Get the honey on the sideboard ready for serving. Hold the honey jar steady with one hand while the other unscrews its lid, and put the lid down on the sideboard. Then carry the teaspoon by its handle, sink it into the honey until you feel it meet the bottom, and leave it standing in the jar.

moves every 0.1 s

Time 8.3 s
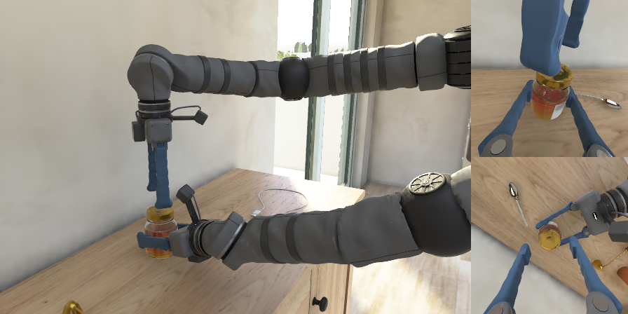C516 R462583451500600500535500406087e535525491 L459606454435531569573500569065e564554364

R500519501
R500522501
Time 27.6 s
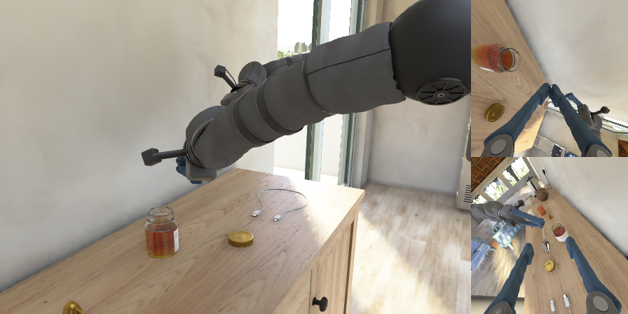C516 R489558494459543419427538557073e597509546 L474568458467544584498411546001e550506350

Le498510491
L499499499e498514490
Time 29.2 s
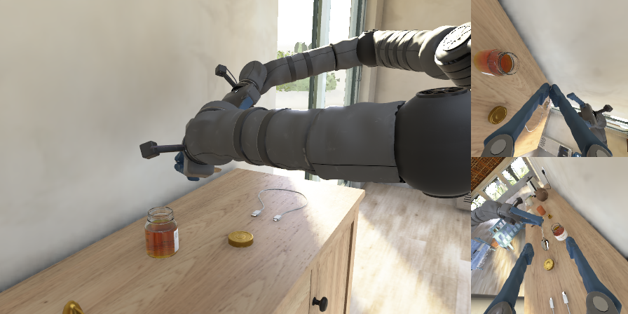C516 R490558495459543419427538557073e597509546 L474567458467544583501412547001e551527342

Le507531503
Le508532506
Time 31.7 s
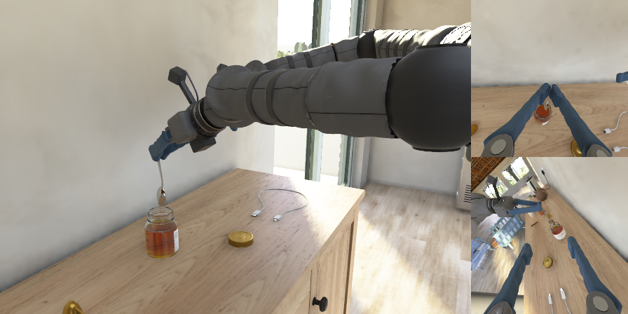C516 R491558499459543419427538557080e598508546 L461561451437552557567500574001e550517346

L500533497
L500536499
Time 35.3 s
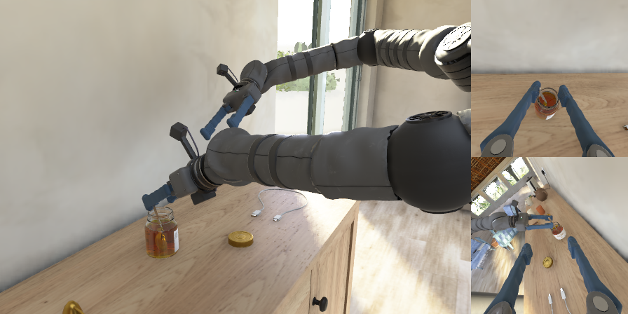C516 R490558499459543419427538557080e598508546 L461584451437552557567499574040e553533349

L502499498
L505497496
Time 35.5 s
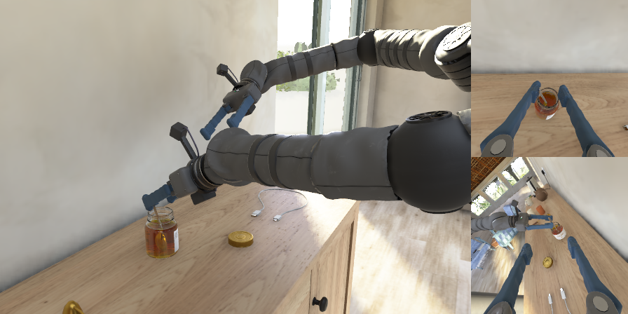C516 R490558499459543419427538557080e598508546 L461584451437552557567499574040e553533349

L510491490
L518484484
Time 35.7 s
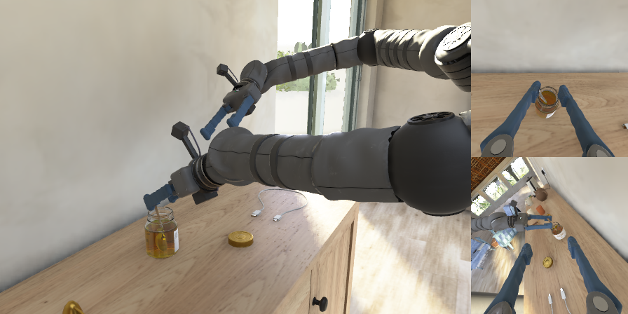C516 R490558499459543419427538557080e598508546 L462584450437552557567499574040e552533347

L525475477500500500517
L532467471
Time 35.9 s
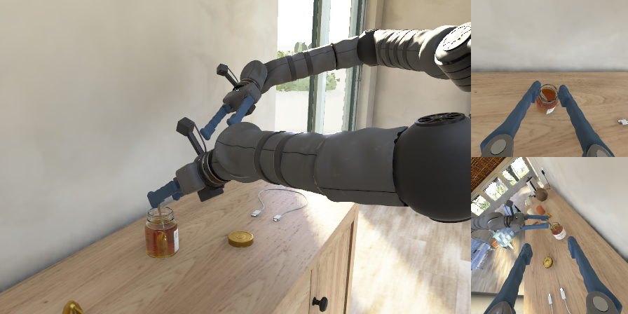C516 R490558499459543419427538557080e598508546 L465582447437552557567500574040e552532340

L536460468500500500534
L538457465e501472444
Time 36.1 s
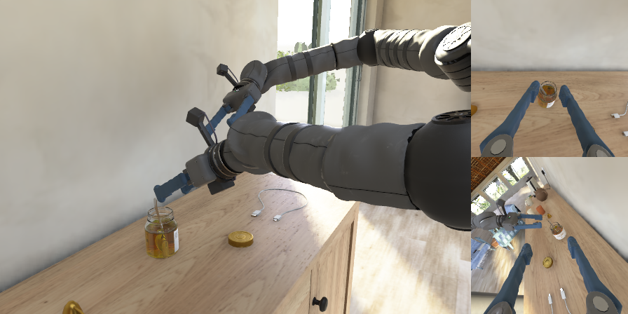C516 R490558499459543419427538557080e598508546 L471575442436552557567500574056e552529331

L535459469500501500524
L528468475
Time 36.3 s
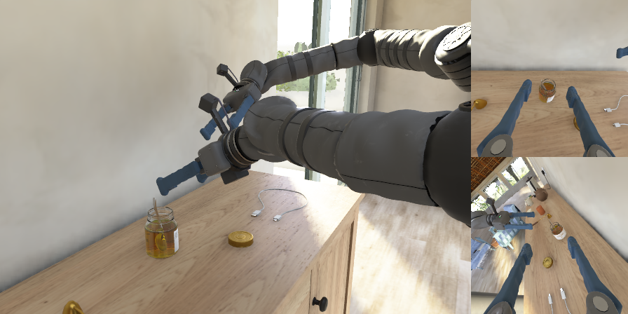C516 R491558499459543419427538557080e598508546 L477568436436552557567500575080e552525323

L519479484
L510489491
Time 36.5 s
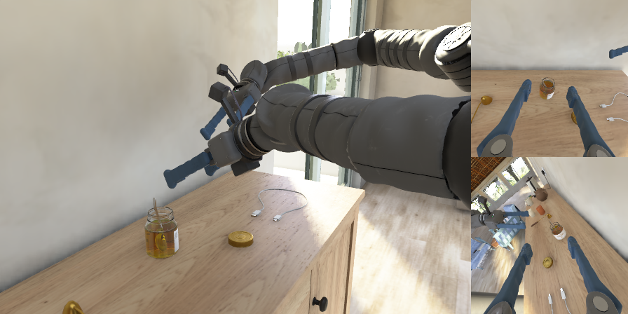C516 R491558499459543419427538557080e598508546 L481564433437552557567500574080e552522318

L504495496500500499500
L501499499
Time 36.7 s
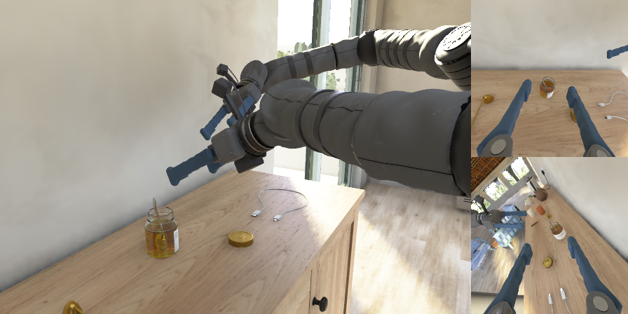C516 R491558499459543419427538557080e598508546 L482563432437552558567500574080e553521317

hold
hold
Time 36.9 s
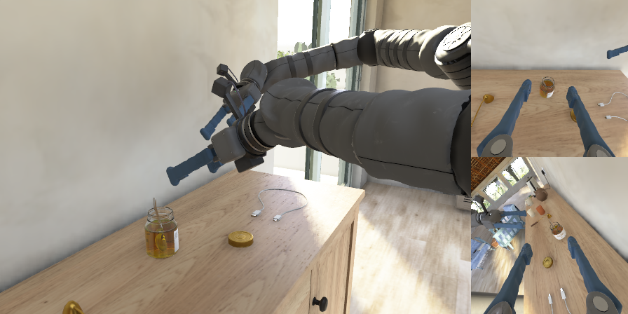C516 R491558499459543419427538557080e598508546 L482562432437552557567500574080e553521317

L500500500
hold
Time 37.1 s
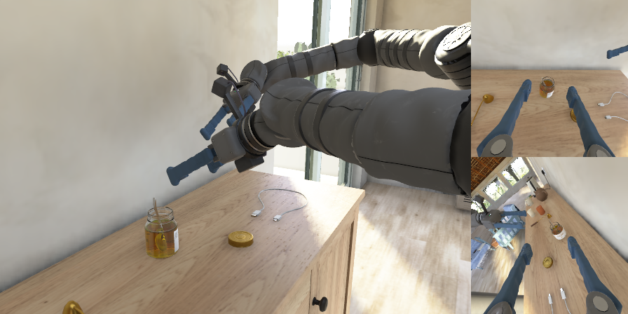C516 R490558499459543419427538557080e598508546 L482562432437552557567499574080e552521317

hold
hold
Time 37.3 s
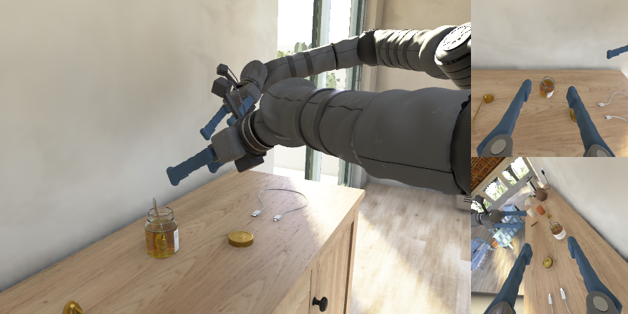C516 R491558499459543419427538557080e598508546 L482562432437552557567499574080e552521317

hold
hold
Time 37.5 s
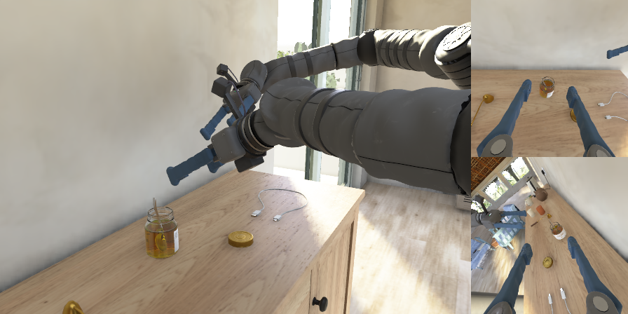C516 R490558499459543419427538557080e598508546 L482562432437552557567499574080e553521317

hold
hold
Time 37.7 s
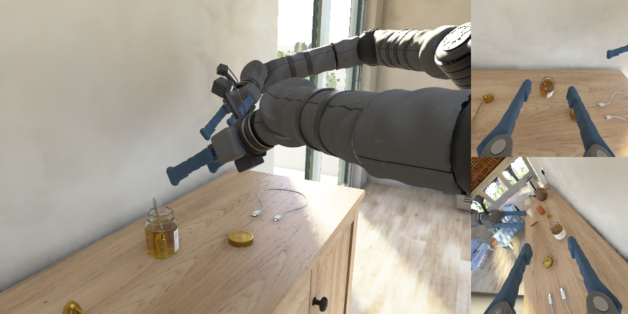C516 R490558499459543419427538557080e598508546 L482562432437552557567499574080e553521317

hold
hold
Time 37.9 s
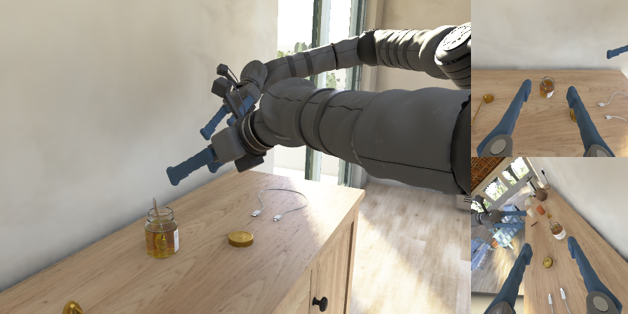C516 R490558499459543419427538557080e598508546 L482562432437552557567499574080e552521317

hold
hold
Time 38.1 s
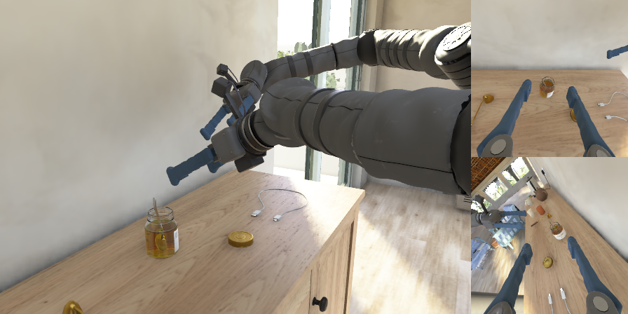C516 R490558499459543419427538557080e598508546 L482562432437552557567499574080e552521317

done
